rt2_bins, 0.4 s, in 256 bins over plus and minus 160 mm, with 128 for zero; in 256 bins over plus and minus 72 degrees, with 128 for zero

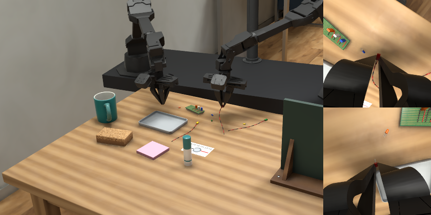R 458 -128 43, -2 4 -100, 15 99 3, 5. L 412 96 47, 4 -9 -100, -10 99 -9, 6. Camera 1861 679 791, -78 -45 -43, -47 88 -7

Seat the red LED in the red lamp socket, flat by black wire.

0 113 142 188 139 152 85 255 130 80 180 105 117 137 255
